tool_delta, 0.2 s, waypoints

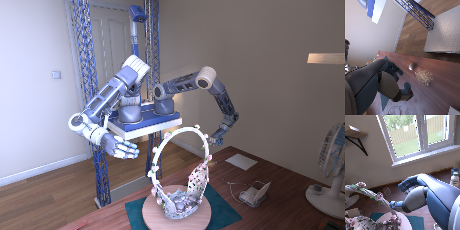R -132 314 603, 88 42 23, 25 0 -97, 36, tips 13 15 105, 20 63 105, 5 64 105, -9 34 56. L 281 561 1121, 6 98 -20, 96 0 29, 15, tips 14 -20 90, 14 -59 92, 5 -37 62, -8 -34 56. Camera 678, 0 30 95, 100 0 0

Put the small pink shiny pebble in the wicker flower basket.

Rt500500500i500500500m500500500r500500500 L501507566506519505499t500499500i500500500m500500500r500500500
